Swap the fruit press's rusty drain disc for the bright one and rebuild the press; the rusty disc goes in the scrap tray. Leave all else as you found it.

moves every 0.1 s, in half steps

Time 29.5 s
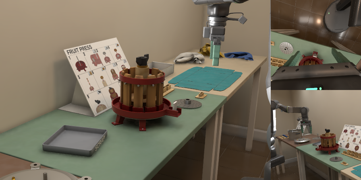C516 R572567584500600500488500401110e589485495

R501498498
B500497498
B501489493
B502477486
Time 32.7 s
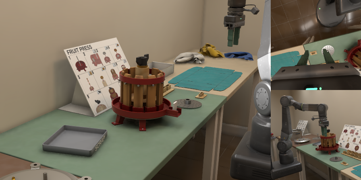C516 R605563657501600500437501422050e614482568

R392486446499524502500
R392486446499522502500
R391484443499522502500
R391484443499522502500
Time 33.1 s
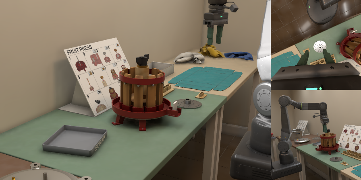C516 R582560645500600500425500434050e612481560

R390484445499522502500
R389486447500522500500
R390486445500524500500
R392486446499524502500
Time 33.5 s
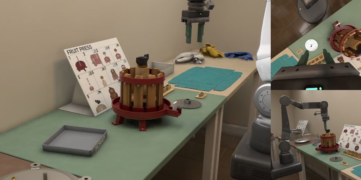C516 R558557633501600500415501448050e610481558

R392484446499522502500
R389484447499522502500
R390486445499522502500
R392486446499524502500
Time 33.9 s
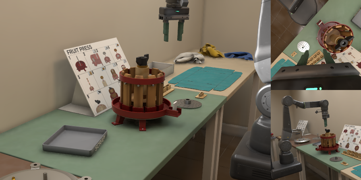C516 R535554621500600501407501463050e603482558

R391486448499524502500
R395486449499522502500
R401488451500520500500
R421496461498516499500
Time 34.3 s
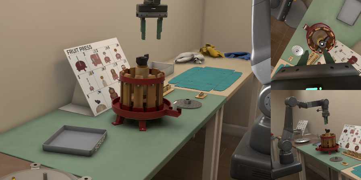C516 R513551610501600501402501478050e592484560

R442510473499512502500
R469520485
R490524492499502502500
R499518497
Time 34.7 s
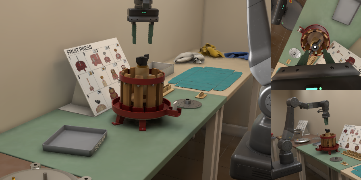C516 R507556607500600500402500482050e586486560

R503510499
hold
hold
hold
R500498500
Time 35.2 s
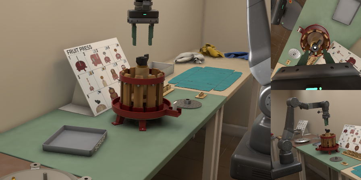C516 R507557607500600500402500482050e586486560

R502502501
R503516503
R506532506500502500500
R506544506
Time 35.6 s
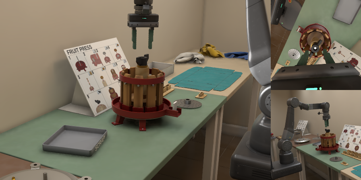C516 R508561609500600500401500483050e585486561

R506548506
R503544503
R502540501
R503534499
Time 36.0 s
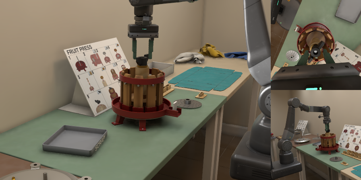C516 R508571609500600500401500483050e583487562

R503528499
R503516499
hold
hold
R502498501500500500460
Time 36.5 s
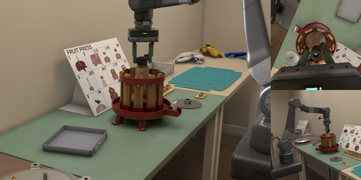C516 R508574609500600500401500483050e583487562

R502498501500500500460
R503500499500500500460
R501500498500500500463
R501500498500496500500
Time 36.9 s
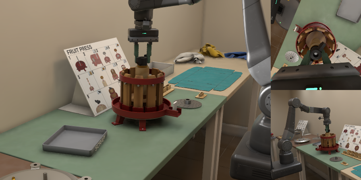C516 R508574609500600500402500483035e582487562

R501500498500478500500
R501498498500452500500
R501498498500422500500
R501498498500402500500
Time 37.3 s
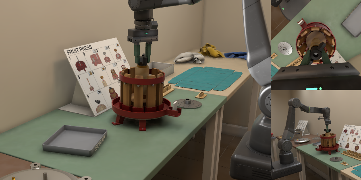C516 R508574609500600500418500443035e582487562

R501498498500396500500
R503498499500404500540
R503498499500440500540
R503500499500478500540
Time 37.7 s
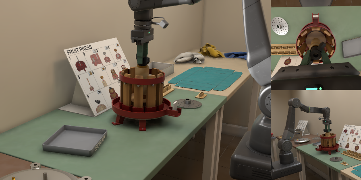C516 R508574609500600500461500408043e583487562

R503500499500498500540
R503498499500502500536
hold
hold
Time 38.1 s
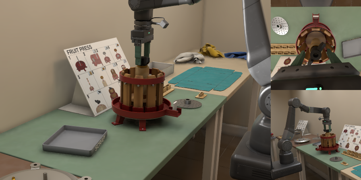C516 R508574609500600500460500408087e583487562

hold
R504498499
R526496505500508500500
R550492510500516500500
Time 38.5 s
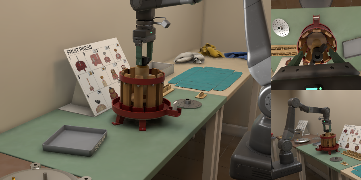C516 R511574610501600500457500410090e584487562

R565492513499524502500
R566496518500528500500
R556498527500528500500
R543498539500528500500
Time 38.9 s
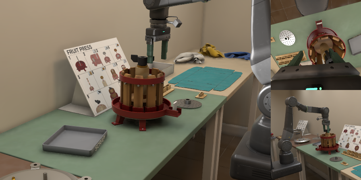C516 R524573615500600500440500420090e592484561

R525498547500528500500
R506498549501528498500
R485498541501528498500
R469498531500530500500
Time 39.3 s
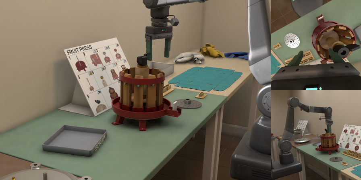C516 R523573625500600500424500435090e590486565

R457498514500530500500
R451500495500528500500
R452498474502528501500
R458498457502528501500
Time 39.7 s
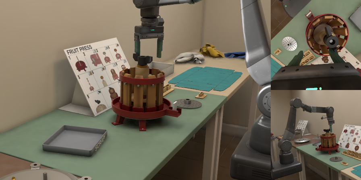C516 R513573623501600500412500453090e583488567

R470496442502528501500
R486498433499528502500
R506498430499528502500
R525498432500528500500
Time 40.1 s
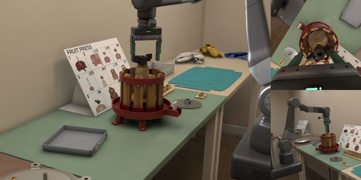C516 R512573609500600500404500473090e585486562

R542496443500528500500
R552496455499528502500
R560498475498528499500
R560498494498528499500
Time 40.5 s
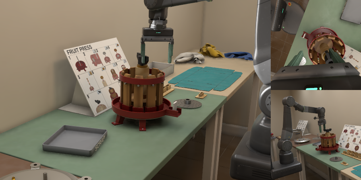C516 R523572601500600500400500494090e596483556

R553498513500528500500
R543498528500528500500
R524498539500528500500
R505498544500528500500
